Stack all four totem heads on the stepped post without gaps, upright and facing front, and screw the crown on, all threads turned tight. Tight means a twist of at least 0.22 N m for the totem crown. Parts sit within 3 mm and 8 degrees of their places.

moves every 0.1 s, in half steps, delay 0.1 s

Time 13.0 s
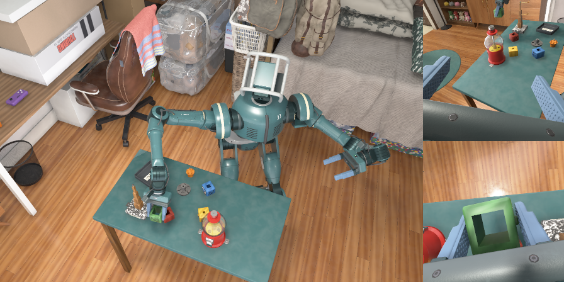C549 R437842436489591461403499526056e437783532 L622793465406529480492537592110e676831528

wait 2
B498498500
B495494500
B492490500
B489485500
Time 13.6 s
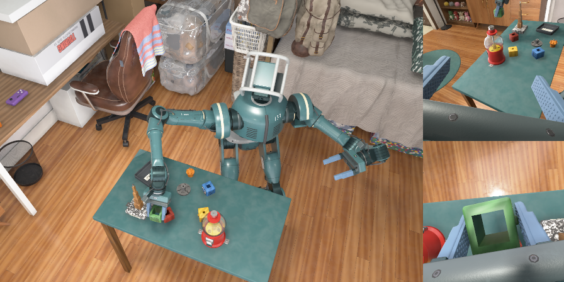C549 R436842437489591461403499526056e436783532 L621793466406529480492537592110e675831528

B485481500
B482477501
B479474501
B477471501
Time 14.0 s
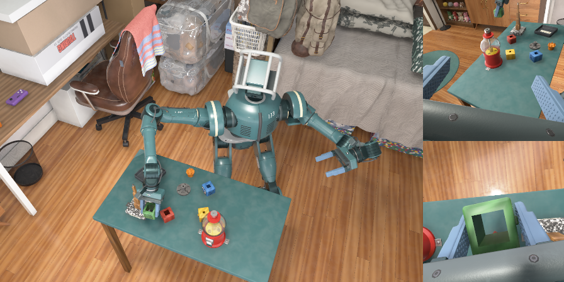C549 R428842441489591461403499526056e428783537 L613793470406529480492537592110e667831533

B474468500
B472465500
B471463501
B470462501
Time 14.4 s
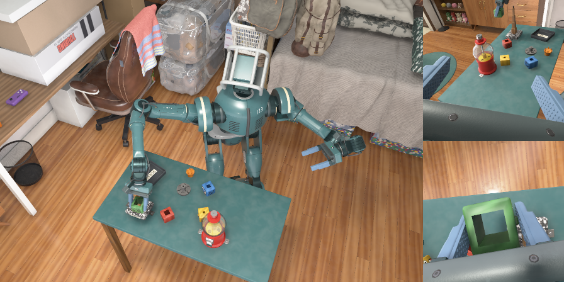C549 R414842449489591461403499526056e413783544 L598793478406529480492537592110e652831541

B469461501
B468461501
B468460501
B469460500
